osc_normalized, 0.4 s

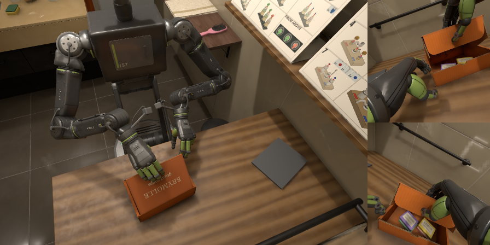R 540 -17 980, 27 32 -91, 92 18 34, 35, tips 17 23 124, 21 72 125, 4 74 125, -13 74 122, -27 70 109. L 446 85 893, 37 -34 -87, -93 -20 -32, 56, tips 15 -11 124, 24 -83 126, 6 -83 125, -10 -40 66, -22 -40 59. Base. Camera 895 -55 1734, -56 20 -81, 30 95 3

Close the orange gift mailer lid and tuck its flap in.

[-0.095, -0.023, -0.116, 0.058, -0.302, -0.006, 0.28, -0.003, -0.028, 0.004, 0.000, 0.013, 0.005, 0.000, 0.000, 0.000, 0.000, 0.000, 0.000, 0.000, 0.000, 0.000, 0.003, 0.002, -0.001, 0.000, 0.000, 0.000, 0.14, 0.000, 0.000, 0.000, 0.000, 0.002, -0.006, 0.000, 0.000, 0.000, 0.000, 0.000, 0.000, 0.000, 0.000, 0.000, 0.000, 0.000, 0.000]
